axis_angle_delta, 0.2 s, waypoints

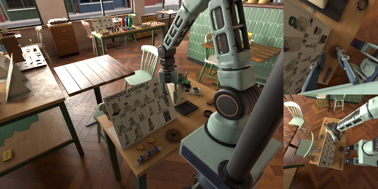R 376 -55 193, -14 -5 -99, -76 -64 13, 37. Base. Camera -136 486 734, 68 -46 -57, -58 -82 -3

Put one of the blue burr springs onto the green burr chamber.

position: -0.7 4.8 -2.0; rotation: 0.58 -0.63 -0.52 2.3
base: 0.0 0.0 0.0
